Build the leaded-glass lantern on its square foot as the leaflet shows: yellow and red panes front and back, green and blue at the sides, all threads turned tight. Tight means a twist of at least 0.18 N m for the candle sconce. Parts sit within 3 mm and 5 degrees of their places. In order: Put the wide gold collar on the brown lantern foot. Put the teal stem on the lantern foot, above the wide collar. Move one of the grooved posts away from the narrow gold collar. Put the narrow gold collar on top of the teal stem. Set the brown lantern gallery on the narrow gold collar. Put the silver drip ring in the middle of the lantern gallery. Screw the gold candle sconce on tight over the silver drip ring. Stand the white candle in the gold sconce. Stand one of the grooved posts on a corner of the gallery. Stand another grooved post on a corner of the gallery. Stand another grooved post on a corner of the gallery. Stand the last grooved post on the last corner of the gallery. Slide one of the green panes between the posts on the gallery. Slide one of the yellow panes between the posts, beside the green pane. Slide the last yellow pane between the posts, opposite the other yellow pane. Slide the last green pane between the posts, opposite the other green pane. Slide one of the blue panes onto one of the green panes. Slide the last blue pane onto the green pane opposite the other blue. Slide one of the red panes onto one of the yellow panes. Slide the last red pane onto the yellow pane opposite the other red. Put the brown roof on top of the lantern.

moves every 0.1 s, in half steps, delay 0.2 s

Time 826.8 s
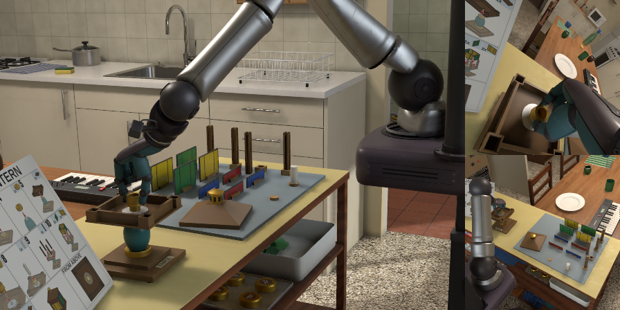C515 R446615596498600500417499555014t514526624i515566626m506545563r490543556l478542551e532507617

R503496502500556500500
R503496502500556500500
R503498502501556498500t506531488
R503498502501556498500
R504498500500550500500
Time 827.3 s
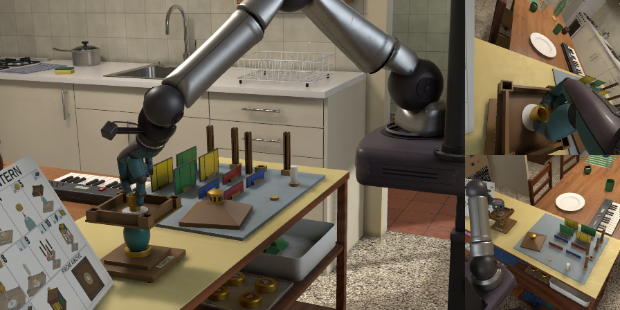C515 R446615596498600501446499584014t513526624i515566626m506545563r490543556l478542551e529513610

R504496500500536500500
R504496500500526500500
R503496502500520500500
R503496502500520500500
R504498500500520500500
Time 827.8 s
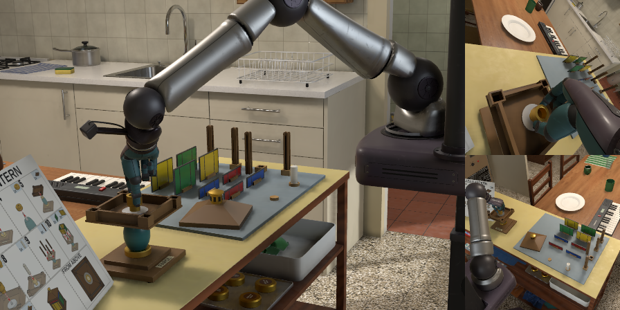C515 R446615596499600501475499597014t513526624i515566626m506545563r490543556l478542551e525519606

R504496500500520500500
R504496500500518500500e486522497
R504496500500518500500
R503496502500520500500
R504498500500496500500
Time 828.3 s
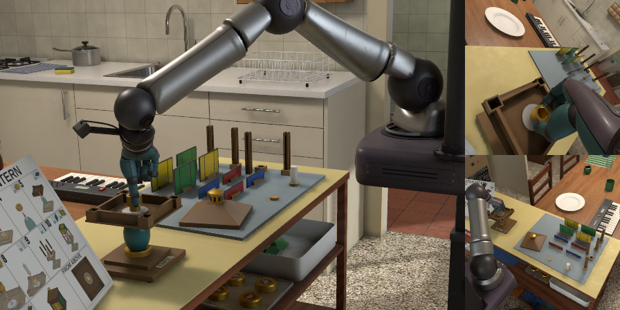C515 R446615596499600501489499599014t512526624i515566626m506545563r490543556l478542551e523523604

Rt509531488
hold
hold
hold
R502498501500508500500
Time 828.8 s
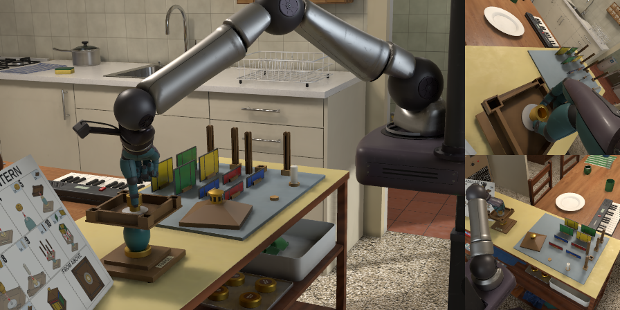C515 R446615596499600501488499599014t513526624i515566626m506545563r490543556l478542551e523523605

R503498499500516500500
R503498499500522500500
R503498499500524500500
R503496499500524500500
R503496499500524500500
R503498499500524500500
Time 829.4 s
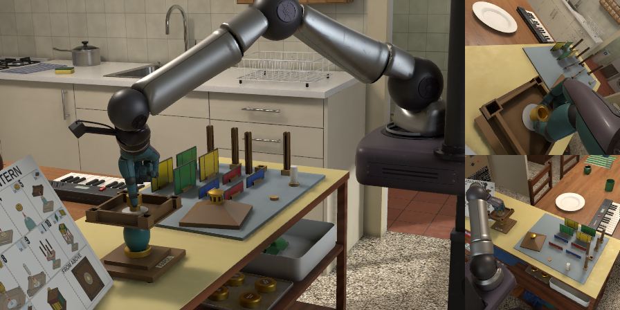C515 R446615596500600501498499600014t512527624i515566626m506545563r490543556l478542551e522526604

R504498500499524502500t511531488i506470487
R504498500499518502500
R504498500500514500500
R503498502500500500500
hold
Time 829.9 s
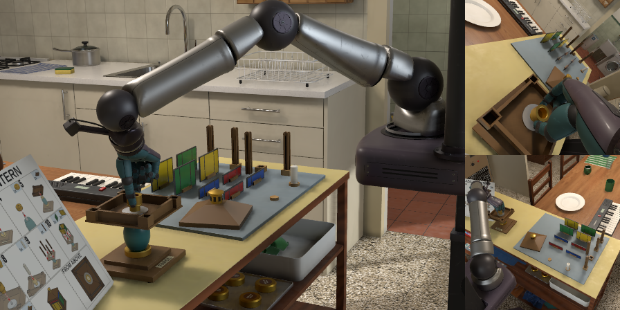C515 R446615596499600501515499599014t512527624i515566626m506545563r490543556l478542551e520531602

hold
hold
hold
R503498499500492500500t510529490i505473490
R503498499500482500500t505513497i502487497
R504498500500476500500t500499500i500501500
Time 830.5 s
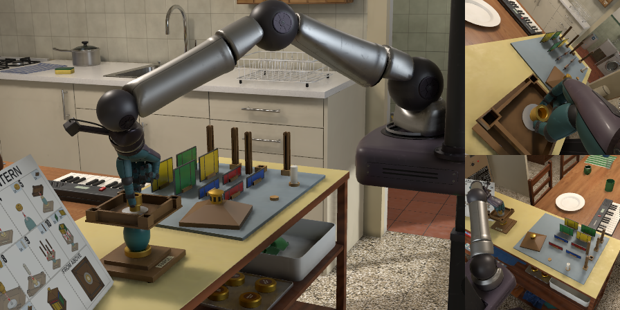C515 R446615596500600501514499599014t513527624i515566625m506545563r490543556l478542551e520531602

R502498501499478502500t499497500i499502500
R502498501499484502500t498495500i499504500
R503494502500490500500t500490500i500509500m500499504r500499502l500499501
R506470506t501492500i500508499m500499506r500498506l501498505
R511444513500500500500t502496500i500504499m500500506r500499504l500499504
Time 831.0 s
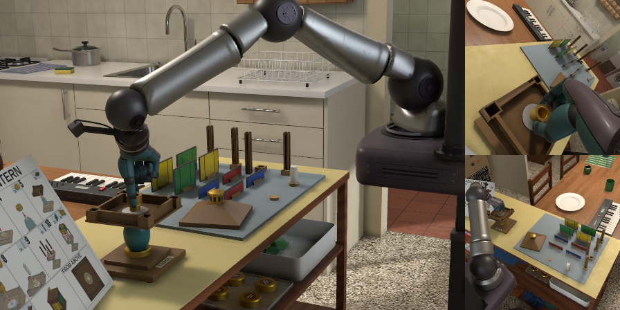C515 R446615596499600501500499600019t513524624i515569626m506545563r490543556l478542551e522526603

R530424537500506500500m500500506r500498506l501498504
R550422562500512500500t501501500m500499505r500499505l501499504
R569436586500520500500m500499504r500498503l501499504e546420553
R580456599500524500500r500500502e547426556
R586476605500528500500r500500501e545438555
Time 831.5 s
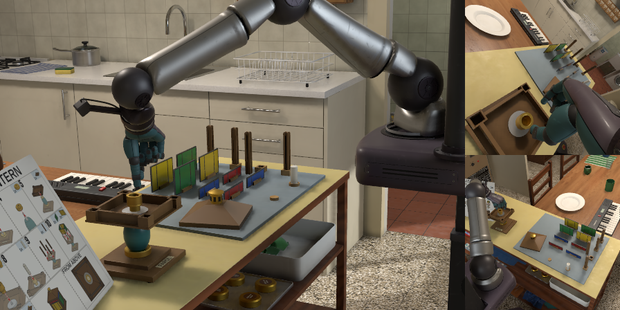C515 R450604602499600501501499600028t515517624i515576625m506544572r490540563l479539556e527516607

R587488607500530500500m500500501
R587498607500534500500r500500501
R586504609499536497500
R586510609499536497500
R587514607498536499500
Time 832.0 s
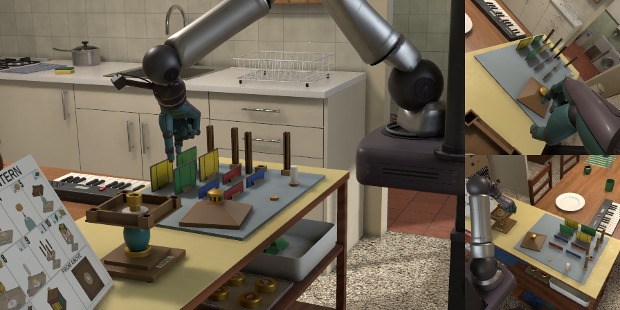C515 R468599625499600501522499598027t515517624i515576625m506543574r490540566l479539559e538502619

R587518607500538500500
R585520607500538500500e521484541
R585522607501538498500e517490544
R585526607500538500500
R585528607500538500500
